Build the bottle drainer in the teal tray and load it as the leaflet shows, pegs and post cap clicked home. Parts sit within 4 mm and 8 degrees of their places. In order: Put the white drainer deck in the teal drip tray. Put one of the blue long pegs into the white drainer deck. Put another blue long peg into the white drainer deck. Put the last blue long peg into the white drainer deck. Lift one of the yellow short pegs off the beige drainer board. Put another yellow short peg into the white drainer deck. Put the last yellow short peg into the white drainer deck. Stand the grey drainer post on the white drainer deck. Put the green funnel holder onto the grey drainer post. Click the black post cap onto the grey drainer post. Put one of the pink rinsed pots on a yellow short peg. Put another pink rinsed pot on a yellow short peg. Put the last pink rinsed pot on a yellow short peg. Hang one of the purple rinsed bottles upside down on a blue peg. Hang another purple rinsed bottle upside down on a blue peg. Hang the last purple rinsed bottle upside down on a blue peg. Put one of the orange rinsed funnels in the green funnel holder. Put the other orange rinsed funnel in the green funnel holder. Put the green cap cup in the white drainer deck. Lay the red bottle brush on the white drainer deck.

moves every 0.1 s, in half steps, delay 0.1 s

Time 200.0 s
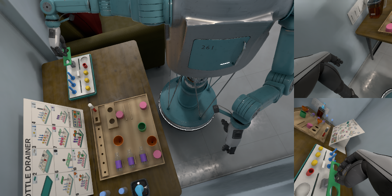C567 R378705403500600493482493402011t515530625i524556626m507556625e449657429 L569710293500596528499472596096t515512623i521394624m504394625e624686341

R500510500
R500508500
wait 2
Rt501508498i499495498m499496498
Rt500502500i500499500m500499500
Rt500499500i500501500m500501500
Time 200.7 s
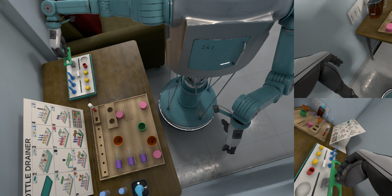C567 R378707403500600493482493402011t515530625i524556626m506556625e449658429 L569710293500596528499472596096t515512623i521394624m504394625e624686341

Rt500499500i500502500m500502500
Rt500498500i500502500m500502500
Rt500498500i500503500m500503500
Rt500494500i500509500m500509500
Rt500497500
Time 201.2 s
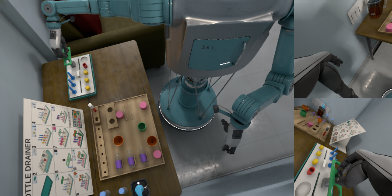C567 R378707403500600493482493402017t515527625i524560626m507559626e449658429 L569710293500596528499472596096t515512623i521394624m504394625e624686341

Rt500500499i499506500
Rm500502500
R500494500t500502500
R500480500t500501500i500499500
R500472500t500501500
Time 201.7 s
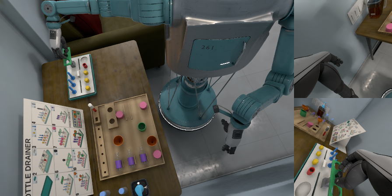C567 R378706403500600493482493402025t515526624i524567626m507567625e449657429 L569710293500596528499472596096t515512623i521394624m504394625e624686341

R500480500
hold
hold
Rt500501500i500497500m500498500
Rt500505500i500494500m500495500
Ri500493500m500495500
